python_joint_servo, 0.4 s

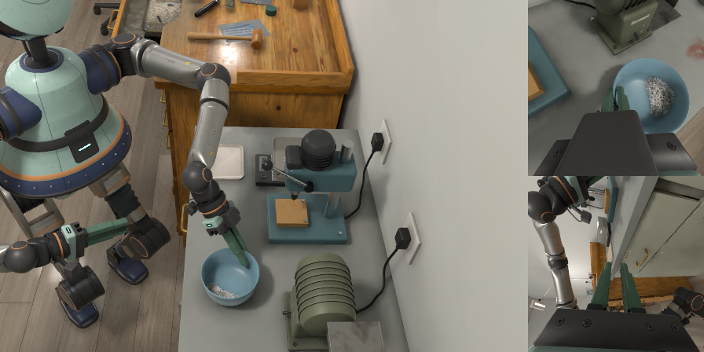R joints 34 65 -51 120 132 -32 -161, 392 -74 56, 21 95 -22, -3 -21 -98, 16. L joints 101 13 -108 71 67 -62 85, 661 74 50, 64 5 -76, 24 -96 14, 5. Torso joints 257. Camera 1090 -424 1075, -42 52 -74, 73 68 7
right.servo_j([0.601, 1.127, -0.882, 2.102, 2.301, -0.553, -2.802])
right.gripper.move(0.016)
left.servo_j([1.761, 0.232, -1.882, 1.242, 1.161, -1.083, 1.483])
left.gripper.move(0.005)
torso.move(0.257)

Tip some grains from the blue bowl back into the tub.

left.servo_j([1.748, 0.232, -1.885, 1.243, 1.147, -1.075, 1.494])
left.gripper.move(0.000)
